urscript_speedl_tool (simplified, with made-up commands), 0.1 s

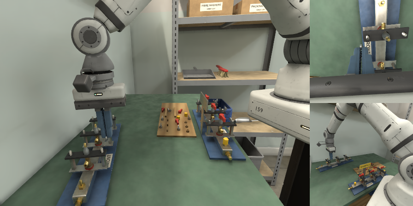R -129 196 370, 1 100 1, -99 1 -10, 2. Base. Camera 320, -1 31 95, 100 3 0

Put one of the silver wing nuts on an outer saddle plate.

speedl(in_tool([0.030, 0.030, 0.011, 0.00, 0.00, 0.00]), a=5)
rq_move(255)
set_base([0.000, 0.000, 0.00])
